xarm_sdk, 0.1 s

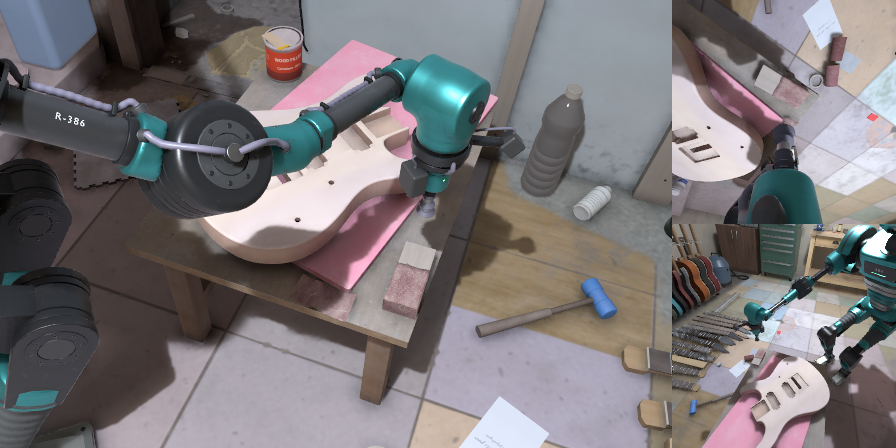R 624 -192 480, -1 1 -100, 0 -100 -1, 40. Camera 270 -629 1097, 29 57 -76, 91 -42 3
arm.set_servo_cartesian([623.5, -192.3, 479.6, -179.6, 0.6, 0.0])
arm.set_gripper_position(850)

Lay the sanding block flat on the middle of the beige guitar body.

arm.set_servo_cartesian([623.5, -192.3, 459.6, -179.7, 0.5, 0.0])
